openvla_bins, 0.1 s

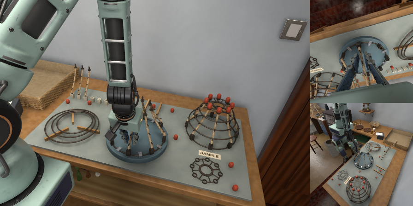R -91 136 815, -1 58 81, -97 -20 13, 20. Base. Camera 686, 8 -82 -57

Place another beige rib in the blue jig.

128 128 128 128 128 128 43 128 128 128
